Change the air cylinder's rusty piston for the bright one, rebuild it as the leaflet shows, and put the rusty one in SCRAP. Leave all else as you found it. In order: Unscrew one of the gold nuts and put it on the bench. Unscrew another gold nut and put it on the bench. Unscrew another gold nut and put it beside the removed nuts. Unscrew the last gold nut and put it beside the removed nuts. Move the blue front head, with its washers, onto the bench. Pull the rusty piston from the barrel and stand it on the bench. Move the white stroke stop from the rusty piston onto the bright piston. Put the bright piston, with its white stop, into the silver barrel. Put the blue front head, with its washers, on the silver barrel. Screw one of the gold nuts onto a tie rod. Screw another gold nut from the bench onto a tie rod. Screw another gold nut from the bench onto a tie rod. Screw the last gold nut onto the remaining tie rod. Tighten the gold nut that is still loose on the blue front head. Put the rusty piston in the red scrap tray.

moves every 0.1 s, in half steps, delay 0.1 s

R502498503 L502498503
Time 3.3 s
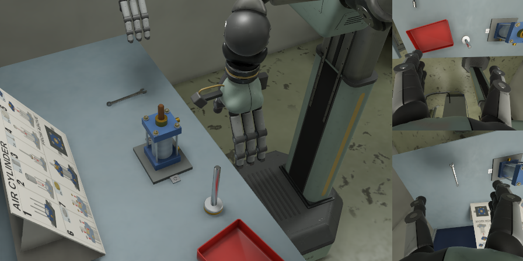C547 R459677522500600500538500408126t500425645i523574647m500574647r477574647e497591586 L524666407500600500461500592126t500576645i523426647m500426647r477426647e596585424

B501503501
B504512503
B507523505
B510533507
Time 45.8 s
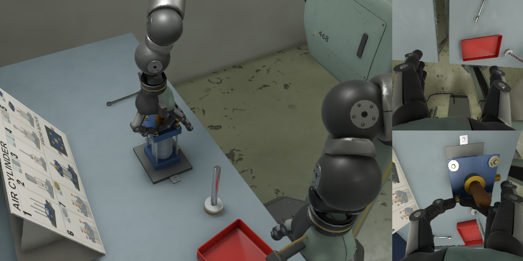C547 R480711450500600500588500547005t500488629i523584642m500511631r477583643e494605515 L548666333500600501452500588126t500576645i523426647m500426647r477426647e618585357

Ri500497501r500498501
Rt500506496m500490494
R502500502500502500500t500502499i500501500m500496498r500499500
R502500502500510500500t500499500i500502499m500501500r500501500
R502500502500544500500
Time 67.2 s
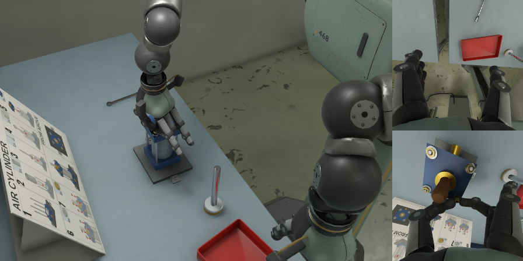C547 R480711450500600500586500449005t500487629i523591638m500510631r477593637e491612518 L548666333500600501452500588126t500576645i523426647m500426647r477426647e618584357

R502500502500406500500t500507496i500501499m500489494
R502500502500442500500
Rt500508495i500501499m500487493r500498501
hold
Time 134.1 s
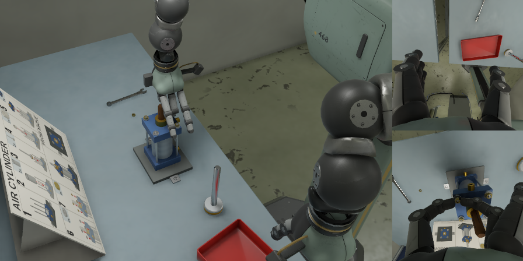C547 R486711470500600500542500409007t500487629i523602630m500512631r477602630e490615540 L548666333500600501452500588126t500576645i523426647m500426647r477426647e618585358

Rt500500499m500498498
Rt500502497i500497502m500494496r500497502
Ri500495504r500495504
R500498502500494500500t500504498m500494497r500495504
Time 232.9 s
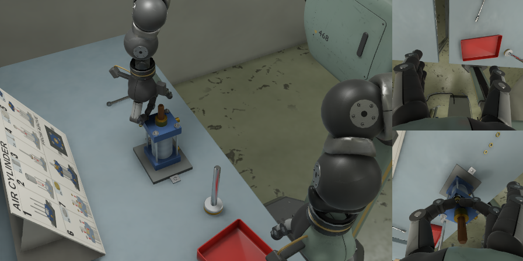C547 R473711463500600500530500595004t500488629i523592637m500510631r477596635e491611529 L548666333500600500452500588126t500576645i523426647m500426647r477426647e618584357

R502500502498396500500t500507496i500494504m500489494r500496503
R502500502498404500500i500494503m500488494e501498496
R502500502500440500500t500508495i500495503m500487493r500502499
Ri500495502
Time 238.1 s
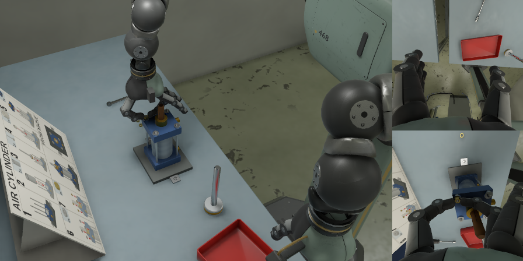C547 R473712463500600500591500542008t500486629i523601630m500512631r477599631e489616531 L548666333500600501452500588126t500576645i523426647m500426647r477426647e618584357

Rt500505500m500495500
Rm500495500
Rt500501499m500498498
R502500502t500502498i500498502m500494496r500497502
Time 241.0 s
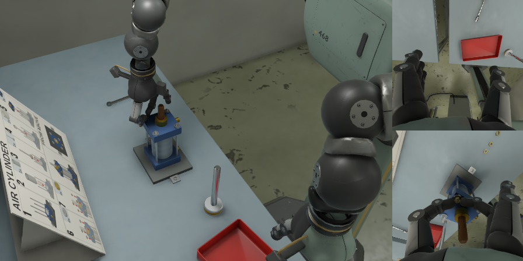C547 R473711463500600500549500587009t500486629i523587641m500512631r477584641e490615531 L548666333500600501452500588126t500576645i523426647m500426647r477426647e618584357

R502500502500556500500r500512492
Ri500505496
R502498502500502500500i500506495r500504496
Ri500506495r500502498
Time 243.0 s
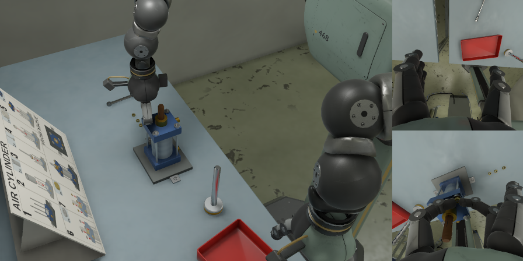C547 R473711463500600500471500596004t500488629i523592637m500510631r477588640e492608528 L548666333500600501452500588126t500576645i523426647m500426647r477426647e618584357

Ri500495503r500496502
R504500503500498500500i500496502r500495502
hold
Rt500506496m500491495r500498501
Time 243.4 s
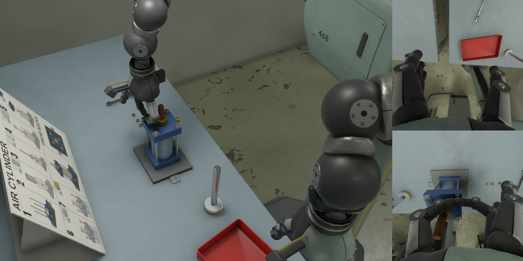C547 R473711463500600500448500585004t500488629i523586642m500510631r477582643e492608528 L548666333500600500452500588126t500576645i523426647m500426647r477426647e618584357

R502500500500504500500t500502499i500501500m500497499r500502499
R502500500500512500500t500499500i500502499m500500501r500503499
R502500500500548500500m500501500
R502500502500588500500t500498500m500501500
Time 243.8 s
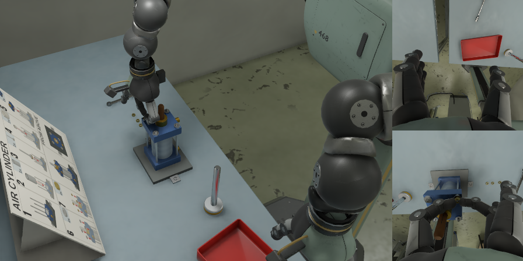C547 R473711463500600500451500587004t500488629i523586642m500510631r477581643e492608528 L548666333500600500452500588126t500576645i523426647m500426647r477426647e618584357

R502500502500606500500t500498500m500501500
R502498502500612500500m500501500
R502498502500610500500
R502498502500608500500
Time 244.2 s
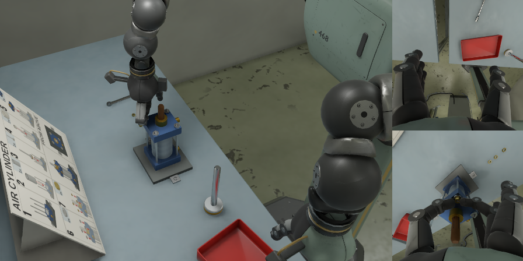C547 R473711463500600500523500597008t500486629i523586641m500512631r477582643e490613530 L548666333500600501452500588126t500576645i523426647m500426647r477426647e618585357

R502500502500610500500i500506496r500508496e497512495
R502500500500602498500i500511492r500513492e502492492
R502498500500562498500i500511492r500512492
R502498502500520500500
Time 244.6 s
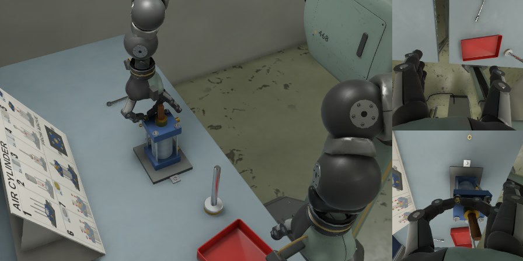C547 R473711463500600499586500550008t500486629i523591638m500512631r477590639e490615531 L548666333500600500452500588126t500576645i523426647m500426647r477426647e618584357

Rr500505496
R502498502500500500500i500502498
Rr500502498
Rt500502500i500505496m500498499r500505496
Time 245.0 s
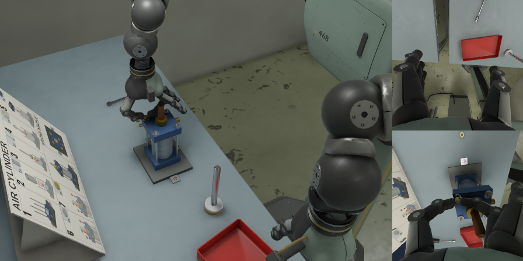C547 R473711463500600500591500542008t500486629i523598633m500512631r477598633e490614531 L548666333500600501452500588126t500576645i523426647m500426647r477426647e618584357

Rt500505500m500494499
hold
Rt500504500m500500499
Rt500502498i500498501m500495497
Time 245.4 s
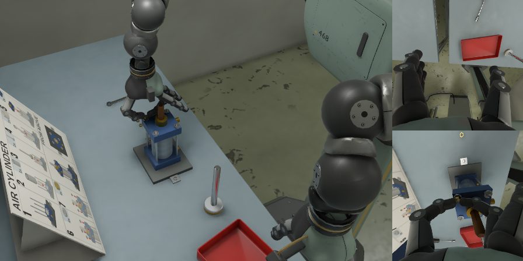C547 R473711463500600500591500542005t500488629i523603629m500511631r477602629e490614531 L548666333500600501452500588126t500576645i523426647m500426647r477426647e618584357

Rt500504496i500495504m500491494r500496503
R501500504500492500500t500506495i500494505m500486492r500493506
R502500502500454502500i500494505
R502500502500412502500i500494505r500494505
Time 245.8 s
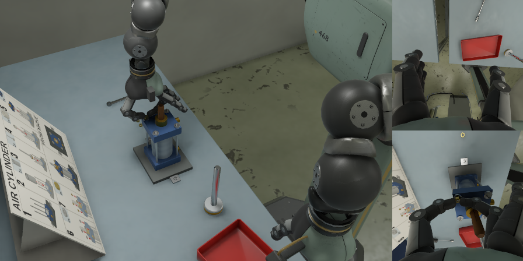C547 R473711463500600500587500549005t500488629i523598633m500511631r477598633e490614531 L548666333500600501452500588126t500576645i523426647m500426647r477426647e618584357

R502500502500394500500i500493505m500487493r500494505
R500500502500392500500t500507495i500493504r500494505e507476485
R500500502500392500500i500493504
R500498502498390502500i500493504r500497502
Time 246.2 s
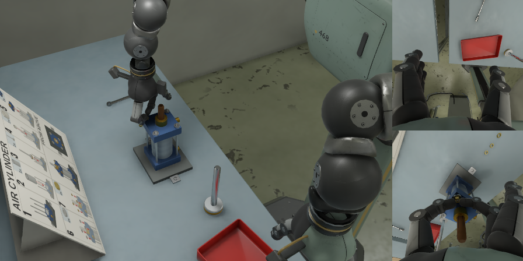C547 R473711463500600500526500596005t500488629i523589639m500511631r477591638e491610529 L548666333500600500452500588126t500576645i523426647m500426647r477426647e618584357

R500498502498390500500i500493504e501498494
R500500502500398500500i500493504
R500500502500436502500i500493503r500501499
hold
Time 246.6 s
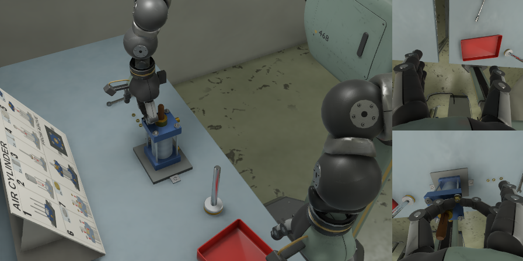C547 R473711463500600500452500588005t500488629i523582643m500511631r477587641e492608528 L548666333500600501452500588126t500576645i523426647m500426647r477426647e618584357

R500500500500498500500
hold
Rt500506496m500490495r500503498
R502500502500502500500t500502499m500497499r500502499
R502500502500510500500t500499500m500501500r500501500
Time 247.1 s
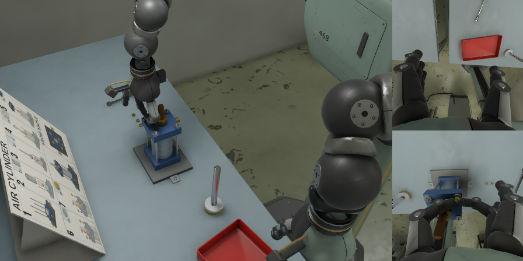C547 R473711463500600500448500586005t500488629i523578645m500511631r477584643e492607528 L548666333500600500452500588126t500576645i523426647m500426647r477426647e618584357

R502500502500544500500
R502498502500578500500t500498500
R502498502500592500500m500501500
R502498502500594500500t500499500i500510495r500508495
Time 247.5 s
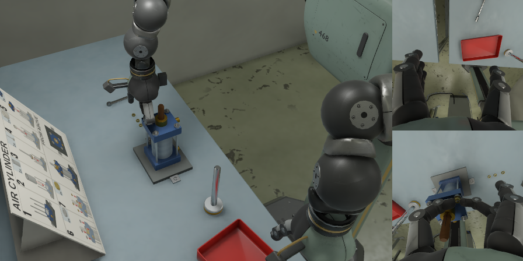C547 R473711463500600500478500598007t500487629i523578645m500511631r477585643e491609529 L548666333500600501452500588126t500576645i523426647m500426647r477426647e618584357

R502500502500598500500i500513493r500511493
R502500502500598500500i500517490r500512491
R502498502500596500500r500509493e496514497
R502498502500588500500i500509494r500507494
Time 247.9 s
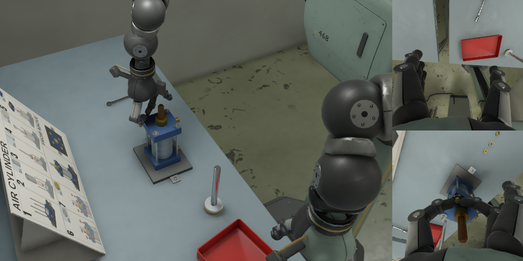C547 R473711463500600500549500587008t500486629i523590638m500512631r477593637e490614531 L548666333500600501452500588126t500576645i523426647m500426647r477426647e618584357

R502498500500554500500i500507495r500507494
R502498502500520500500i500506495r500504497
R502498502r500504496
Rr500504497
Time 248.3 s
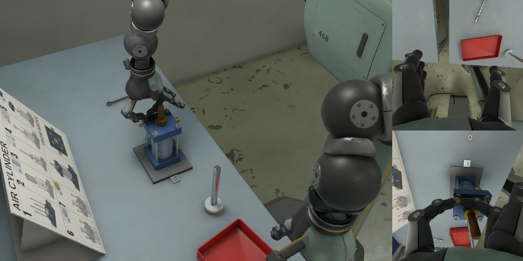C547 R473711463500600500581500559008t500486629i523601631m500512631r477599633e489616531 L548666333500600501452500588126t500576645i523426647m500426647r477426647e618585357

Rt500502500m500498500
Rt500505500m500495500
Rm500495500
Rt500504500m500500499
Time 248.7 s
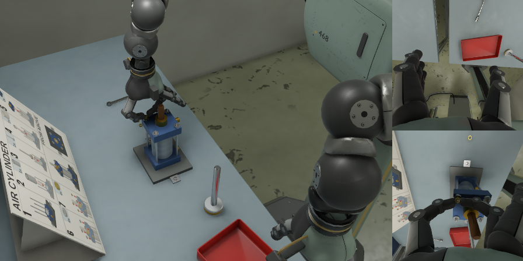C547 R473711463500600500581500559005t500488629i523602629m500511631r477602630e489616531 L548666333500600501452500588126t500576645i523426647m500426647r477426647e618585357

Rt500501499m500497498
Rt500503497i500497503m500492495r500496503
Rt500506495i500494505m500487493r500494505
R502500502i500494505m500487492r500494505
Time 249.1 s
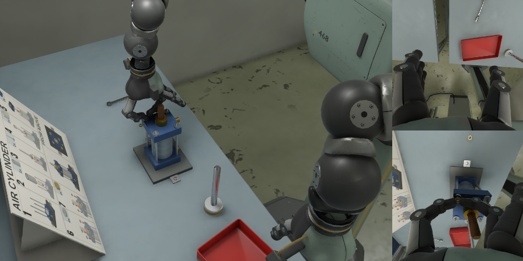C547 R473711463500600500581500559004t500489629i523601630m500510631r477600631e489616531 L548666333500600501452500588126t500576645i523426647m500426647r477426647e618585357

R502500502500494500500t500507495i500494505r500494505
R502500502500460500500i500494505m500487493r500494505
R502500502500422500500i500493505r500493505
R502500502500406500500i500493504r500493504
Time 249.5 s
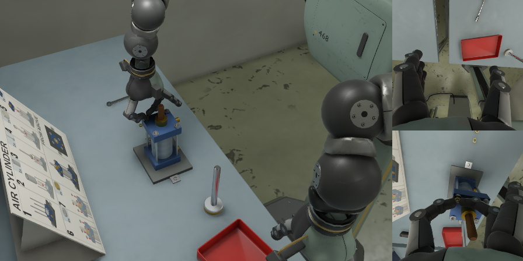C547 R473711463500600500566500575004t500488629i523594636m500510631r477593637e490615531 L548666333500600501452500588126t500576645i523426647m500426647r477426647e618585357

R502500502500404500500i500493504r500496503e505482487
R502500502500404500500i500493504r500495503
R502500502498402500500i500493504r500495503
R502500502498402500500i500493503r500498501
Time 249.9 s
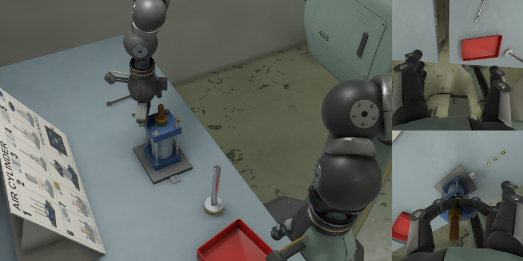C547 R473711463500600501499499600004t500488629i523585642m500510631r477586641e491611529 L548666333500600501452500588126t500576645i523426647m500426647r477426647e618584357

R502500502500408502500i500495502r500498501e507480487
R502500502500444502500t500508495i500496502
hold
hold
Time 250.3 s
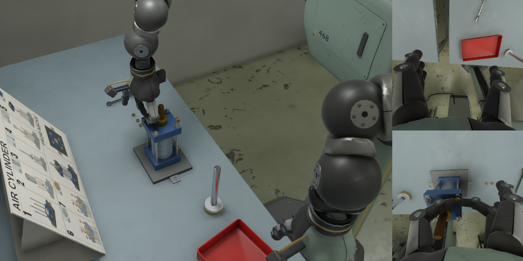C547 R473711463500600500448500585004t500488629i523579645m500510631r477584643e492608528 L548666333500600501452500588126t500576645i523426647m500426647r477426647e618584357

Rr500498501
Rt500506496m500491495r500499500
R502500500500502500500t500502499m500497499
R502500500500512500500t500499500m500501500r500501499
R502500500500550500500
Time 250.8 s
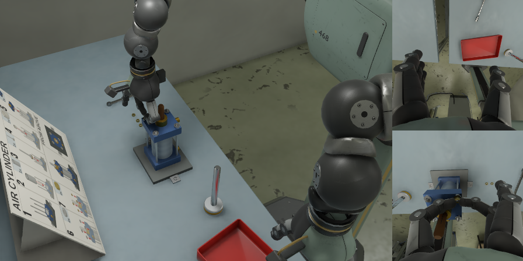C547 R473711463500600500449500586004t500488629i523578645m500510631r477582643e492608528 L548666333500600501452500588126t500576645i523426647m500426647r477426647e618584357

R502500502500588500500t500498500m500501500r500501500
R504500503500604500500t500498500m500501500
R502498502500610500500m500501500e493520503
R502498502500608500500m500501500
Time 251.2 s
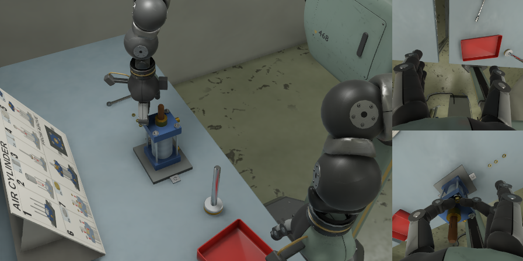C547 R473711463500600500512500599007t500486629i523578645m500511631r477584643e491612530 L548666333500600501452500588126t500576645i523426647m500426647r477426647e618584357

R502498500500608500500i500504498m500501500r500502499
R502500500500608500500i500514492r500510493e496514497
R502500502500602500500i500519489r500511493e501496494
R502498502500564500500i500516490r500511492
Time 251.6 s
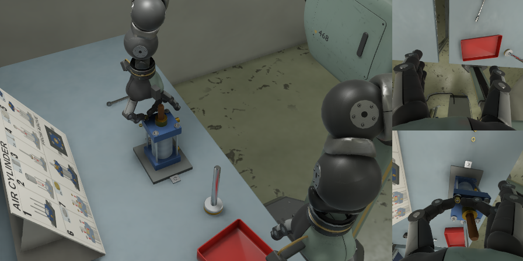C547 R473711463500600500581500558008t500486629i523586641m500512631r477589640e489615531 L548666333500600501452500588126t500576645i523426647m500426647r477426647e618584357

Ri500511491r500510492
Rr500504496
Rr500507494
R502498502500500500500t500502500i500506495m500498500
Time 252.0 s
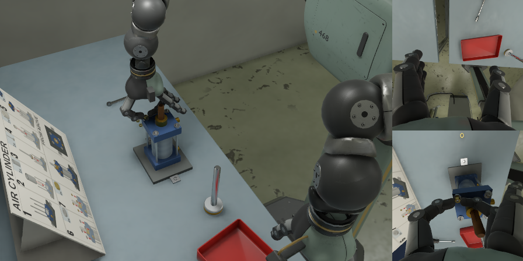C547 R473711463500600500590500543008t500486629i523597634m500512631r477596635e490614530 L548666333500600501452500588126t500576645i523426647m500426647r477426647e618584357

Rt500505500m500495500
Rm500495500
Rt500502500m500500499
Rt500502497i500499500m500495496r500501499
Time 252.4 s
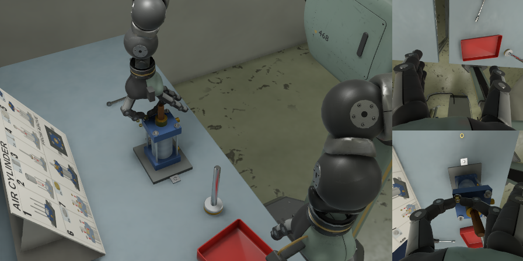C547 R473711463500600500590500543005t500488630i523602630m500511632r477601631e490614530 L548666333500600501452500588126t500576645i523426647m500426647r477426647e618584357

R502502502t500505496i500496503m500490494r500498502
R502500502500492500500t500507495i500494505m500487492r500494504
R502500502500454500500i500494505m500487493r500493506
R502500502500412500500i500494505r500494505
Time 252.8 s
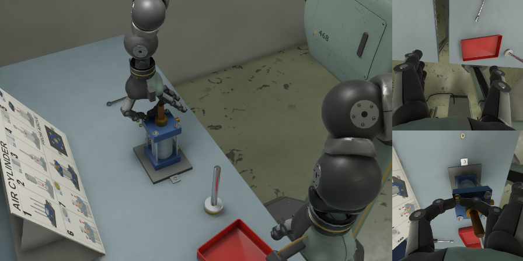C547 R473711463500600500587500549005t500488629i523598633m500511631r477596634e490614530 L548666333500600501452500588126t500576645i523426647m500426647r477426647e618584357

R502500502500394500500i500494505r500493505e506478489
R502500502500390500500i500493504
R502500502498390500500i500493504r500497502
R502500502498392500500
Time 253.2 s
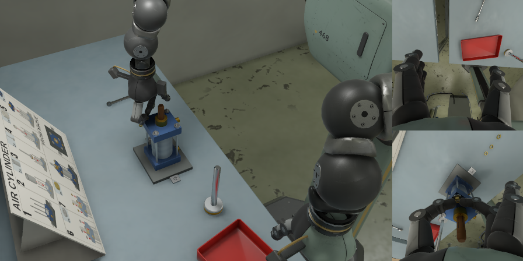C547 R473711463500600501526499597005t500488629i523590639m500511631r477586642e491610529 L548666333500600501452500588126t500576645i523426647m500426647r477426647e618584357

R502500502500388502500i500493504e502496492
R502500502500396502500
R502500502500438500500i500493504
R502500502500478500500
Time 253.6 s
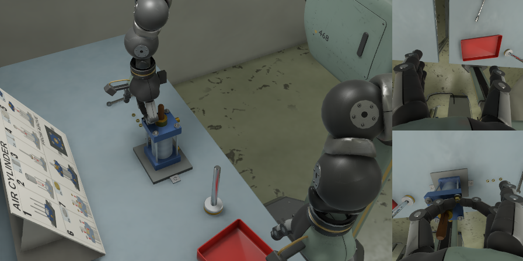C547 R473711463500600500451500587005t500488629i523583643m500511631r477587642e492608528 L548666333500600501452500588126t500576645i523426647m500426647r477426647e618584357

hold
hold
R502500502500504500500t500506496m500490495r500502499
R502500502500512500500t500502499m500497499r500501500
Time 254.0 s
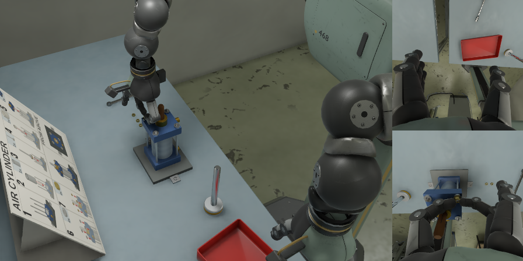C547 R473711463500600500447500585005t500488629i523580645m500511631r477587642e492607528 L548666333500600501452500588126t500576645i523426647m500426647r477426647e618584357

R502500502500544500500t500499500i500501500m500501500
R502500502500580500500
R502500502500596500500t500498500
R502500502500594500500i500499500m500501500
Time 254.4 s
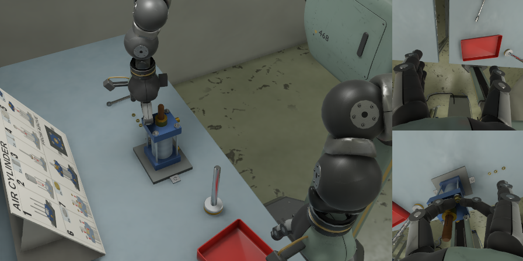C547 R473711463500600501487499599006t500487629i523581645m500511631r477586642e491609529 L548666333500600501452500588126t500576645i523426647m500426647r477426647e618584357

R502500502500594500500t500499500i500507496r500506496e496516501
R502498502500598500500i500511494r500510493
R502496500500596500500i500512493
R502498500500588500500i500509494r500508493
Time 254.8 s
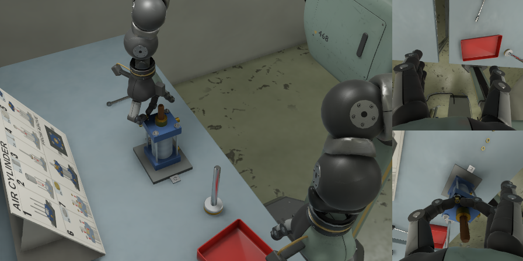C547 R473711463500600500557500582008t500486629i523588640m500512631r477592638e490613530 L548666333500600501452500588126t500576645i523426647m500426647r477426647e618585357

R500500502500556500500i500506496r500505496
R501500504500520500500i500505496
R502498502i500504497r500504497
Ri500504497r500504497
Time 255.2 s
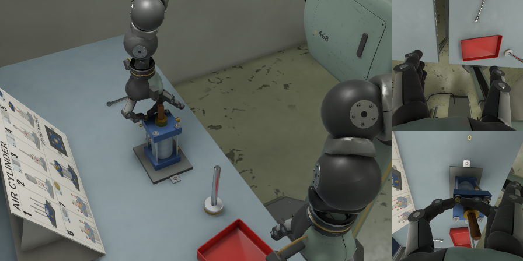C547 R473711463500600500581500559008t500486629i523595636m500512631r477597634e489616531 L548666333500600501452500588126t500576645i523426647m500426647r477426647e618585357

Rt500502500i500507494m500498500r500505495
Rt500505500m500495500
Rm500495500
Rt500505500m500500499
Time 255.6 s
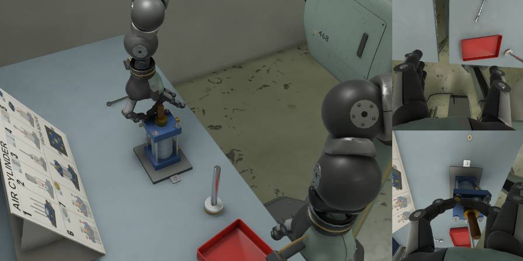C547 R473711463500600500581500559004t500488629i523600631m500511631r477599633e489616531 L548666333500600501452500588126t500576645i523426647m500426647r477426647e618585357

Rt500502498m500495497r500503497
Rt500502497i500499501m500494496r500502499
R501500504500494500500i500498502r500501500
R502500502500460500500i500497502m500493497r500499500
R502500502500422500500t500503498i500496503m500493497r500497502e504482491
